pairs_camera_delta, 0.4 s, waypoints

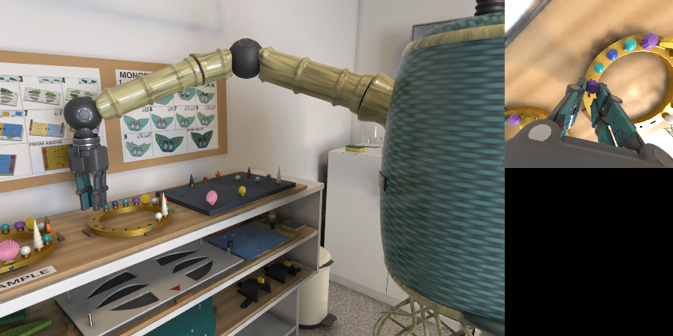R -424 90 861, 1 98 21, 99 1 -10, 20. Base. Camera 1162, 0 -98 -21

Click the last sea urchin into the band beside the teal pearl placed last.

position x=+0 y=+14 z=+4 rotation rx=+0.0 ry=+0.0 rz=+0.1 grip=-19 | base forward=+0 left=+0 turn_left=+0.0
